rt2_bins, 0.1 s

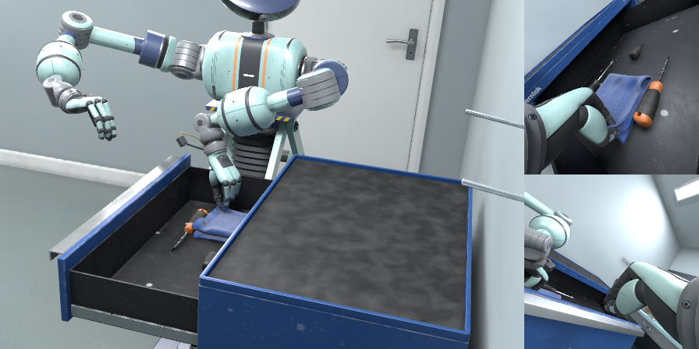R 574 -217 227, 30 64 -71, 31 64 71, 0, tips 15 41 124, 22 51 126, 4 50 125, -12 51 122. L 468 49 35, -2 -2 -100, -58 -81 3, 0, tips 16 -40 123, 16 -56 124, 7 -45 63, -10 -43 56. Camera 1979 574 779, -89 -25 -38, -29 96 6

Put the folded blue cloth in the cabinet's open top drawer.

0 128 128 128 128 128 128 255 128 128 128 128 128 128 128 128 128 128 128 128 128 129 132 117 136 128 255 128 128 128 128 128 128 128 128 128 128 128 128
